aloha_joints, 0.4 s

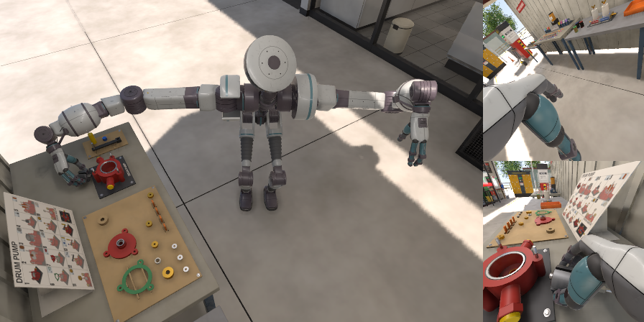R joints 132 95 -101 41 142 -90 -50, 427 -929 30, -2 53 -85, 100 7 2, 52, tips 21 22 153, 34 95 154, 9 94 154. L joints 8 79 71 118 88 -97 17, 508 568 259, 0 0 -100, -100 0 0, 119, tips 21 14 152, 30 -130 154, 6 -130 154. Torso joints 270. Base. Camera 1401 -158 1230, -66 1 -75, 2 100 0
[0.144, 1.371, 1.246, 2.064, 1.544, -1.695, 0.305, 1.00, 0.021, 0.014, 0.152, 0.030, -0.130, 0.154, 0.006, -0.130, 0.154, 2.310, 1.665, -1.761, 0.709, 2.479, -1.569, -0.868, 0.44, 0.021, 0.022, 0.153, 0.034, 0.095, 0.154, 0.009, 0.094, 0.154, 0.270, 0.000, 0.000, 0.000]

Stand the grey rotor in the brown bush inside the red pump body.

[0.144, 1.370, 1.246, 2.063, 1.543, -1.695, 0.304, 1.00, 0.021, 0.014, 0.152, 0.030, -0.130, 0.154, 0.006, -0.130, 0.154, 2.324, 1.654, -1.697, 0.686, 2.423, -1.609, -0.837, 0.31, 0.026, 0.069, 0.137, 0.032, 0.069, 0.148, 0.008, 0.069, 0.146, 0.270, 0.000, 0.000, 0.000]
